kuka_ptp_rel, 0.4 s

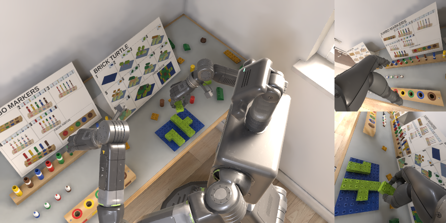R joints -25 34 14 131 52 -72 -23, 279 -282 92, 0 -1 -100, 81 58 0, 15, tips 17 26 124, 16 66 125, 6 45 63, -10 43 56, -22 42 51. L joints 66 33 -48 117 45 -107 57, 469 135 336, 0 0 -100, -100 0 0, 96, tips 15 12 123, 21 -106 124, 4 -106 125, -13 -107 122, -28 -104 102. Torso joints 371. Base. Camera 92 596 1455, 14 -51 -85, -95 -32 4

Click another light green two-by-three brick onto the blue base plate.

R: PTP_REL {A1 11.97, A2 -1.75, A3 -16.94, A4 -6.59, A5 -2.26, A6 -0.81, A7 -6.76}
R: GRIP(0.0)
